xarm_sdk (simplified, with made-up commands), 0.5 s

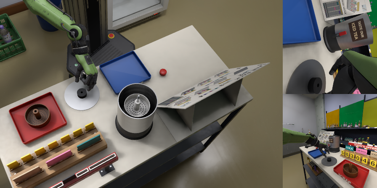R 390 -496 930, 3 -57 -82, 100 6 0, 33, tips 15 14 125, 15 80 126, 6 44 74, -10 40 66. Base. Camera 918 -890 2058, -24 41 -88, 76 64 9
arm.set_servo_cartesian([390.1, -495.7, 930.0, -179.8, 34.9, 93.5])
arm.set_gripper_position(292)
arm.move_thumb(15.2, 14.0, 124.5)
arm.move_index(15.1, 80.2, 125.9)
arm.move_middle(6.4, 43.9, 74.4)
arm.move_ring(-9.8, 40.3, 66.1)
base.move(0.0, 0.0, 0.0)

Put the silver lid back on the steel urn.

arm.set_servo_cartesian([392.5, -510.4, 883.4, -179.8, 34.8, 96.3])
arm.set_gripper_position(318)
arm.move_thumb(15.3, 11.9, 124.5)
arm.move_index(15.1, 81.9, 125.8)
arm.move_middle(6.4, 43.3, 73.7)
arm.move_ring(-9.9, 40.8, 65.7)
